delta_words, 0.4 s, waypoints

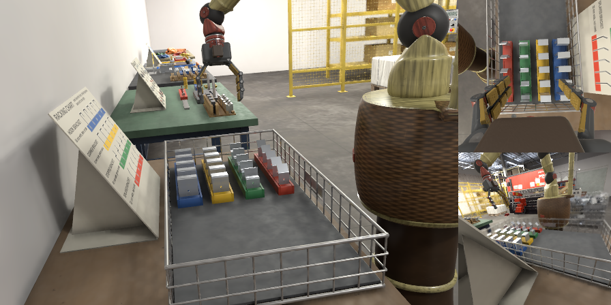R -40 226 1244, 5 93 -36, -99 -1 -16, 110. Base. Camera 500, -2 31 95, 100 6 0

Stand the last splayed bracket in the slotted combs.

done
